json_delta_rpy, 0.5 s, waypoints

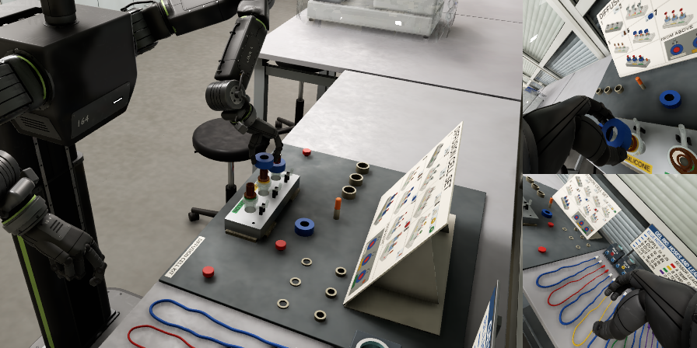R 362 -371 1026, 0 0 -100, 97 26 0, 42, tips 13 12 105, 20 66 105, 5 67 105, -8 33 55, -18 33 50. L 431 201 951, 0 -1 -100, -67 -75 1, 40, tips 13 -12 105, 20 -65 106, 5 -65 105, -9 -35 47, -18 -35 43. Base. Camera 858 -802 1602, -33 77 -54, 91 41 3

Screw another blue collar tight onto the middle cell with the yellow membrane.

{"right": {"position": {"x": -0.1, "y": 0.3, "z": 0.1}, "rotation": {"roll": 0.0, "pitch": -0.1, "yaw": 0.0}, "thumb": {"thumb_x": 0.1, "thumb_y": 0.6, "thumb_z": 0.0}, "index": {"index_x": 0.0, "index_y": -0.2, "index_z": 0.0}, "middle": {"middle_x": 0.0, "middle_y": 0.3, "middle_z": 0.0}, "ring": {"ring_x": -0.1, "ring_y": 0.1, "ring_z": -0.9}, "little": {"little_x": 0.2, "little_y": 0.0, "little_z": 0.2}}, "left": {"position": {"x": 1.2, "y": 1.7, "z": -3.6}, "rotation": {"roll": 0.8, "pitch": -0.1, "yaw": 16.5}, "grip": 0.33, "thumb": {"thumb_x": 1.8, "thumb_y": -22.4, "thumb_z": -4.8}, "index": {"index_x": -1.3, "index_y": 12.3, "index_z": -2.0}, "middle": {"middle_x": -0.7, "middle_y": 11.4, "middle_z": -2.8}, "ring": {"ring_x": 0.8, "ring_y": 0.7, "ring_z": 0.6}, "little": {"little_x": 0.6, "little_y": 0.9, "little_z": 0.9}}, "base": {"forward": 0.1, "left": -0.4, "turn_left": 0.0}}
